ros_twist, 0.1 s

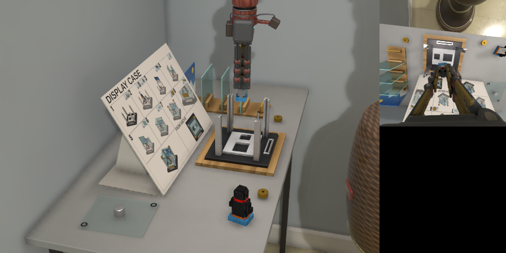R 457 -251 224, 1 1 -100, 12 99 1, 19. Base. Camera 527 1096 794, 5 -88 -47, -100 -4 -3

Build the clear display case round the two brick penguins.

twist: {linear: {x: -0.016, y: -0.057, z: -0.243}, angular: {x: -0.06, y: -0.02, z: -0.25}}
gripper: {position: 0.012}
cmd_vel: {linear: {x: 0.000, y: 0.000}, angular: {z: 0.00}}
